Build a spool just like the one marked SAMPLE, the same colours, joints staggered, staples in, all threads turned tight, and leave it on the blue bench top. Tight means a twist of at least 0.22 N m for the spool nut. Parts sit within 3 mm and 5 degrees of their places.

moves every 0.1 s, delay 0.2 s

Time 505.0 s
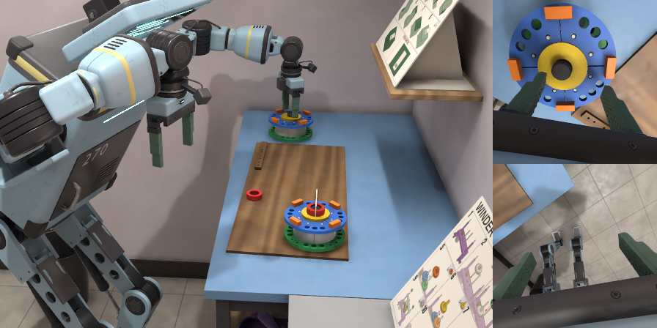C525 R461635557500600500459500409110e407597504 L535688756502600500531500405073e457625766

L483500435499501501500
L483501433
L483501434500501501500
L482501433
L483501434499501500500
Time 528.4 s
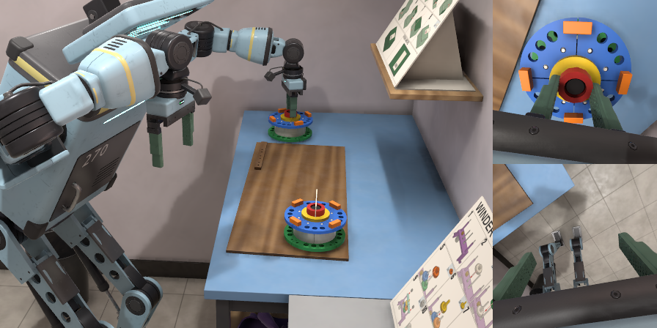C525 R461635557500600500459500409110e407597504 L538691766501600498484502599040e460626765

hold
L500500500500500500512
hold
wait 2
L500500500500497500500
L500500500500483500500
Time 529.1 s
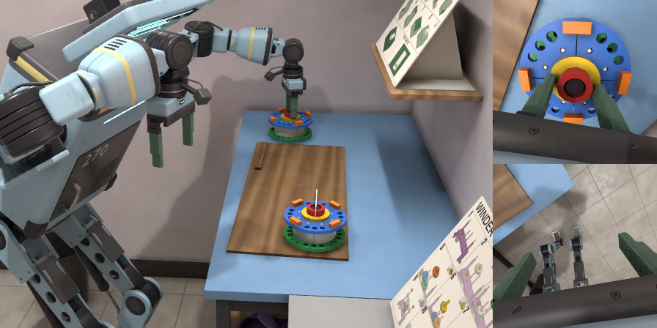C525 R461635557500600500459500409110e407597504 L538691767501600498484502599052e460626765

L500500501500467500500
L499500501500455500500
L499500501500449500500
L499500500500447501500e498504501
L499500500500446501500
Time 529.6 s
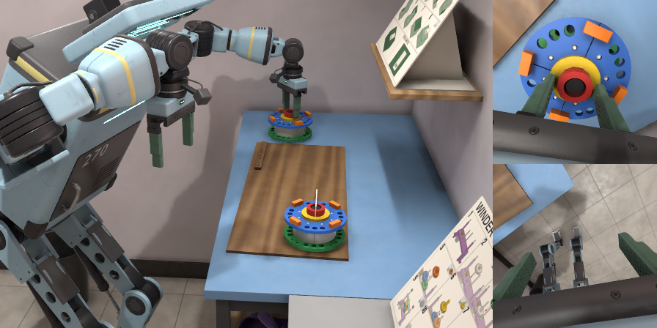C525 R461635557500600500459500409110e407597504 L537691767501600498435502576052e460626765

L499500499500446500500
L498501500501446500500
L499500499500446500500
L499500499500446500500
L499500499500446501500
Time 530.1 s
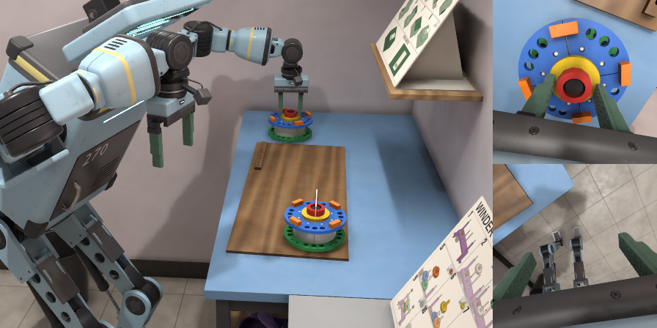C525 R461635557500600500459500409110e407597504 L537691767501600499401501484052e459626766

L500500499500446500500
L500500499500446500500
L500500499500447500500
L500500499500446500500
L501500498500446500500e500502500
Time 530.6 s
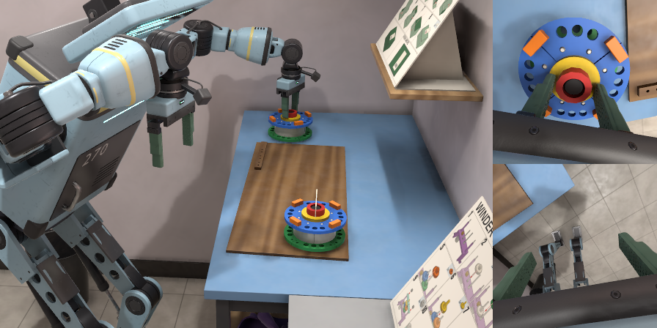C525 R461635557500600500459500409110e407597504 L536691766501600499463499407052e459625765

L501499499500446500500
L501500499500446500500
L501500499500446500500
L501500499500446500500
L501500500500446500500
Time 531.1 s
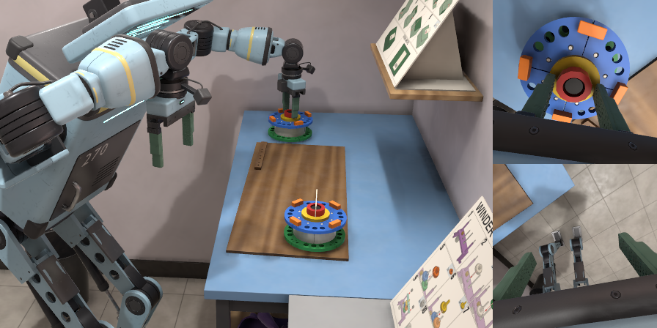C525 R461635557500600500459500409110e407597504 L537691766500600499559499420052e460626765

L501500500500446500500
L501500500500452500500e500502500
L501500500500460500476
L501500500500476500500
hold
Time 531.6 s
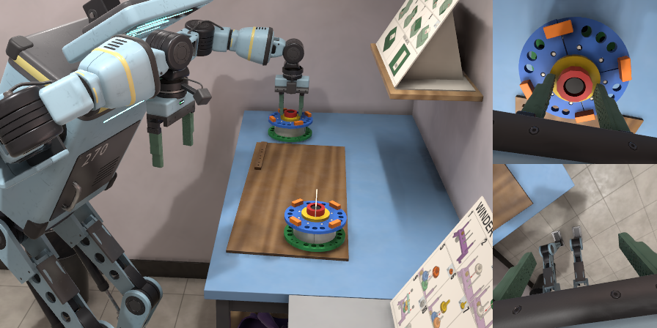C525 R461635557500600500459500409110e407597504 L537691766500600499600500502050e460626765

L500500500500499499500
hold
L500500501500500500500
hold
hold
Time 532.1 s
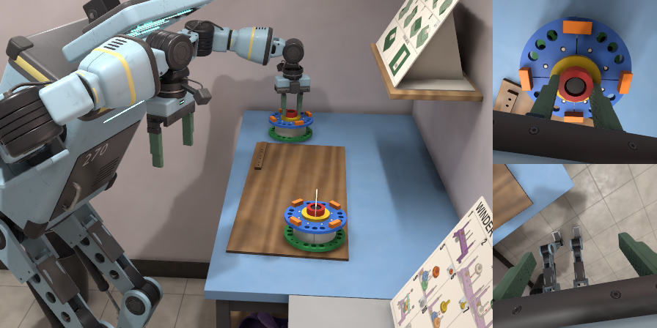C525 R461635557500600500459500409110e407597504 L538691765501600498599500517040e460626765

L499501500500517500500
L499502500500534500500
L499502500500545500500
L499502500500550500500
L499502500499553500500
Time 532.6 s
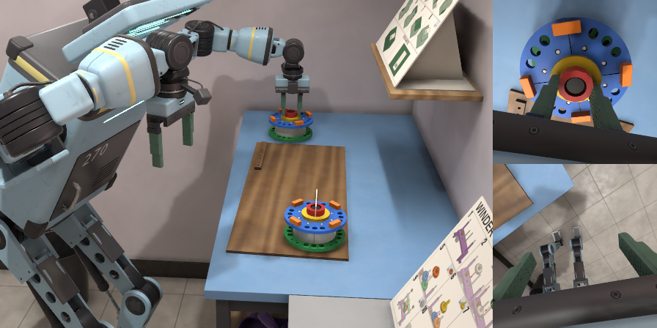C525 R461635556500600500459500409110e407597504 L537691766500600499599499484040e460626765

L499502500499553500500e498503501
L499502500500553500500
L499502500499553500500
L499502500499553500500
L500502500499552500500
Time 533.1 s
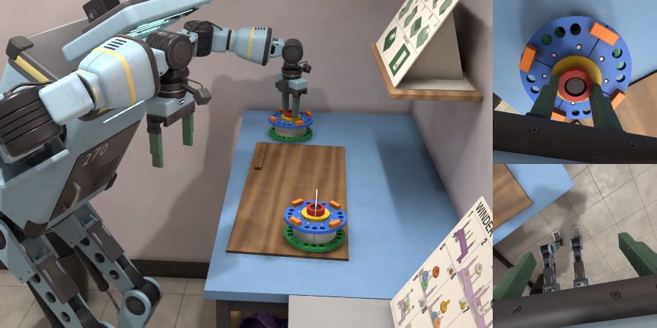C525 R461635557500600500459500409110e407597504 L537691766501600499540499408040e459626765

L500502500499553500500
L500503500499553500500
L500504500500553500500
L500506500500553501500
L500507499500553501500
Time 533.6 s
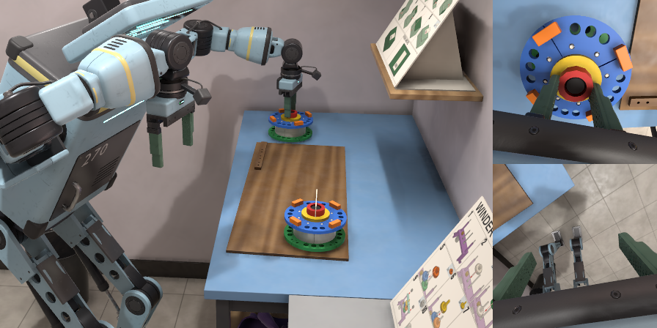C525 R461635557500600500459500409110e407597504 L537691767501600499445500417040e459625766

L500509500500552500500
L500511500500547501500e502506500
L500512500500542501500
L500512499500538501500
L500512499500534501500
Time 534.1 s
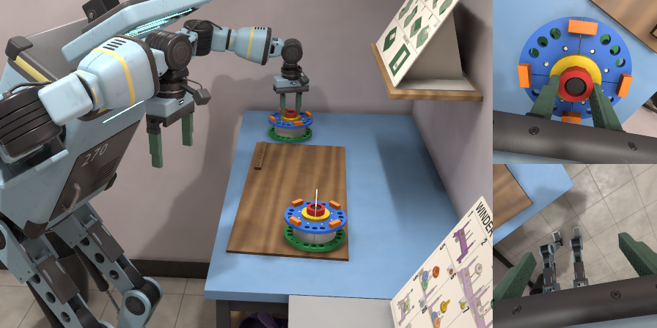C525 R461635556500600500459500409110e407597504 L537691767502600499401502487040e460626765

L500512500500533501500
L500512500500533501500
L500512500500533501500
L499512500500530501500
L499512500500519501500
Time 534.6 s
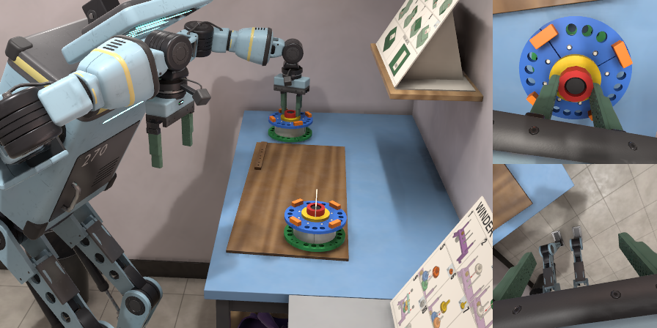C525 R461635556500600500459500409110e407597504 L538692767502600499417502555040e460627765

L499512500500508501500
hold
hold
L499512501500506501500
L499512500500512501500
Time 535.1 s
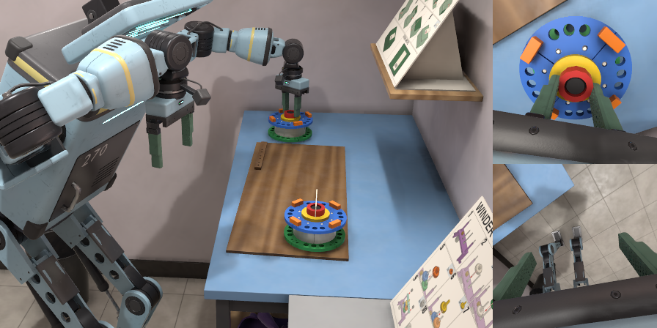C525 R461635556500600500459500409110e407597504 L538692767502600498431502573040e460627765

L499512500500515501500
L499512501500514501500
L500512501500509500500
hold
hold
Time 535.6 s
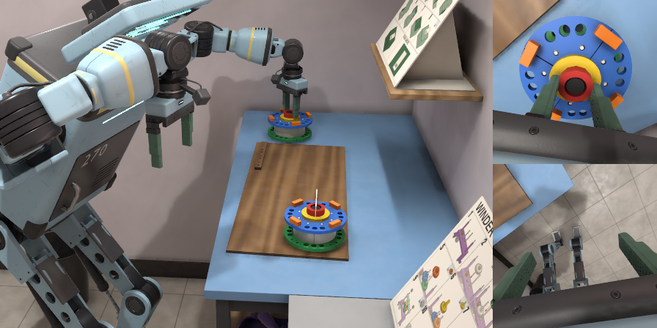C525 R460635556500600500459500409110e407597504 L537692767502600498447502584040e460626765

L500506500
L500501500500500500516
L500500500
hold
hold
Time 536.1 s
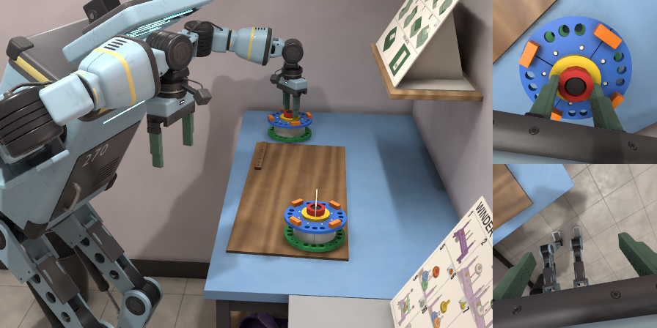C525 R461635557500600500459500409110e407597504 L537692767502600498447502585056e460626765

L500499500
L500495500
L500487500
L500474499
L499464497500501500514
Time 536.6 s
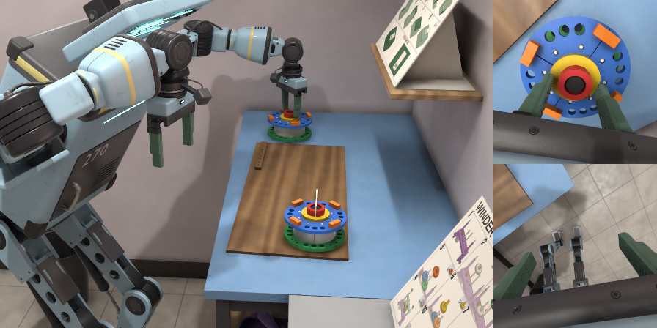C525 R461635557500600500459500409110e407597504 L537689767502600498448502585056e459626765

L494464489500505500500e495498502
L488471478501510501500e491497503
L481484466501515501500e487494504
L477494459501519501500e484495505
L479500463500517501500e489495503
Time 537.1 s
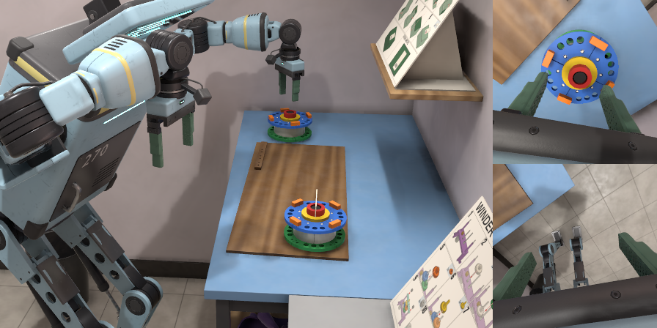C525 R461635557500600500459500409110e407597504 L532673758502600500460501592070e455623767

L485501472500512501500e492497502
L491502484500507502500
L497500494499503501500
hold
hold
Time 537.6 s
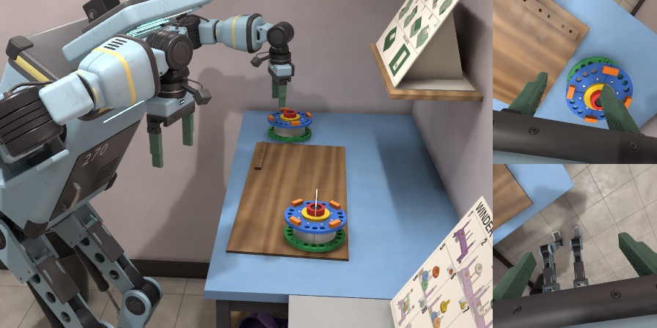C525 R461635557500600500459500409110e407597504 L525673745500600501479499598070e451622768

hold
hold
hold
hold
hold
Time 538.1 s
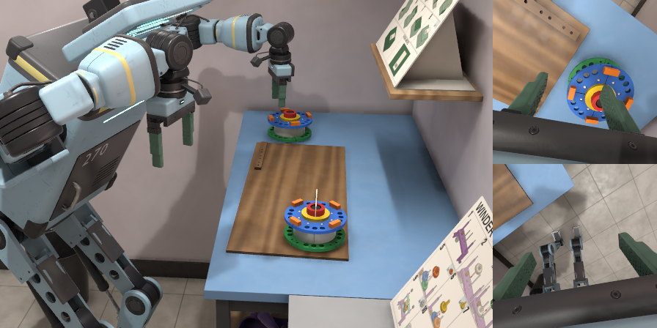C525 R461635557500600500459500409110e407597504 L525673745500600500479500598070e451622768

hold
hold
hold
hold
hold
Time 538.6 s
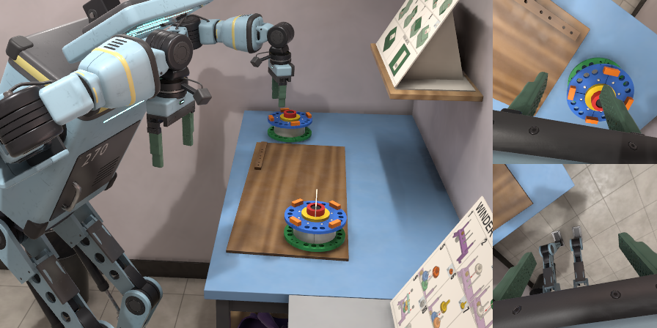C525 R461635557500600500459500409110e407597504 L525673745500600500479500598070e451622768

done
